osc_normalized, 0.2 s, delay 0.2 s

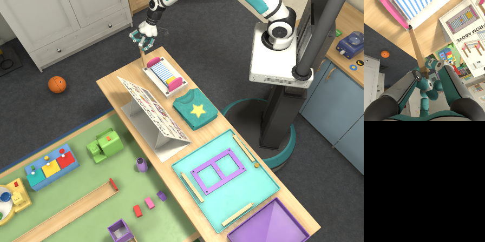R 749 33 227, 35 39 -85, 55 65 52, 39, tips 0 28 98, 14 -3 148, 16 22 108, -16 22 108, -14 -4 148. Base. Camera 279 1146 1518, 11 -47 -87, -98 -18 -3

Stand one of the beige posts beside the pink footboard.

[0.005, -0.001, -0.029, 0.000, 0.000, 0.000, 0.51, 0.000, 0.000, 0.000, 0.000, 0.000, 0.000, 0.000, 0.000, 0.000, 0.000, 0.000, 0.000, 0.000, 0.000, 0.000, 0.000, 0.000, 0.000]
